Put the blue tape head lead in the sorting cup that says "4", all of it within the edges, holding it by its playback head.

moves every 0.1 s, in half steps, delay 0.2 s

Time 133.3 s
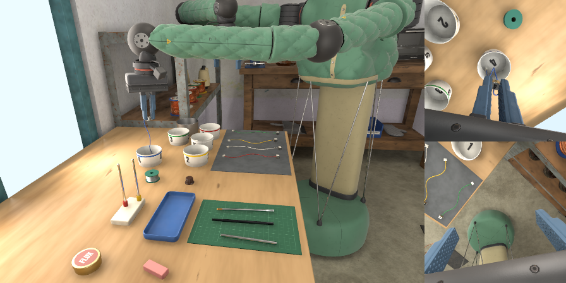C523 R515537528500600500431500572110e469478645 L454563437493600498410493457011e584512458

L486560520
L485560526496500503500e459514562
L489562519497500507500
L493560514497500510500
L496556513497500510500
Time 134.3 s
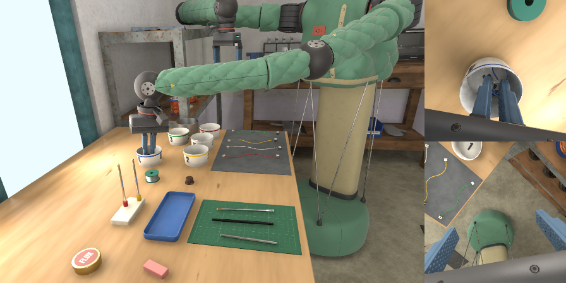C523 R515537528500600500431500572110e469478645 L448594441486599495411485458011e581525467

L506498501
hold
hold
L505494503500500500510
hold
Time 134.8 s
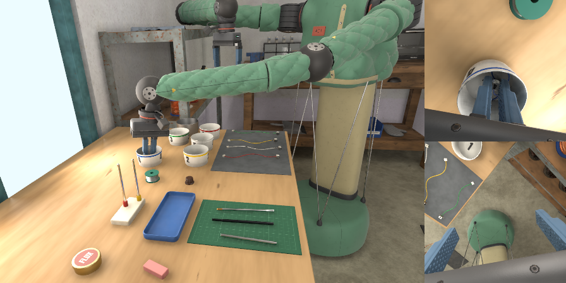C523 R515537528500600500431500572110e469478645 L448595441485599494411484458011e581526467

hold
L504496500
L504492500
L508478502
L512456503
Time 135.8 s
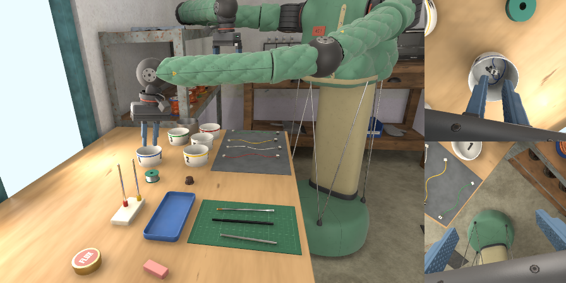C523 R515537528500600500431500572110e469478645 L451577442485599494411484458021e586519458

L510450503
L506480501
L504490502
L504496502
hold
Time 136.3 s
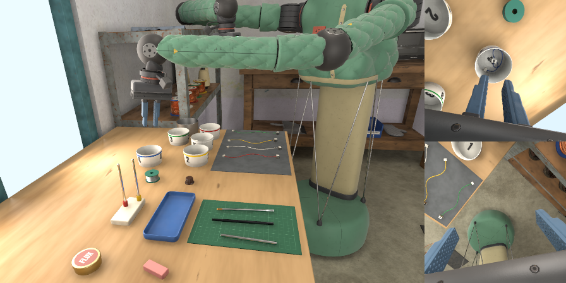C523 R515537528500600500431500572110e469478645 L452567443485599494411484458021e588516455

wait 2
L504494502
L505494503
hold
L504496500
hold
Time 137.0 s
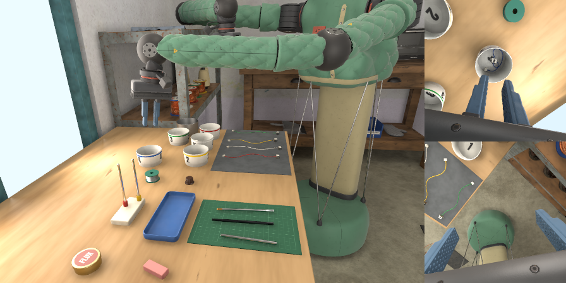C523 R515537528500600500431500572110e469478645 L452566443485599494411484458021e588516454

hold
hold
hold
hold
hold
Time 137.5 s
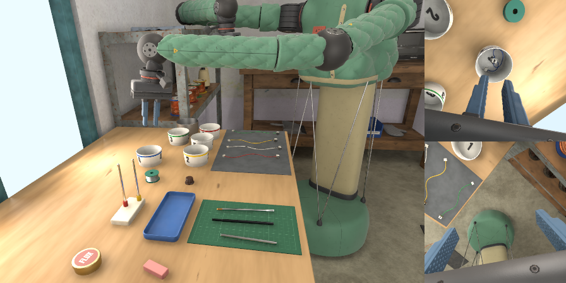C523 R515537528500600500431500572110e469478645 L452566443485599494411484458021e588516455

hold
hold
hold
hold
hold
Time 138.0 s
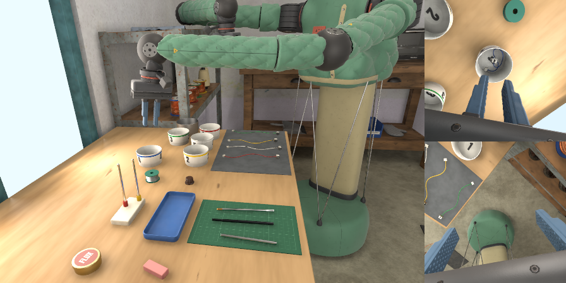C523 R515537528500600500431500572110e469478645 L452566443485599494411484458021e588516455

done
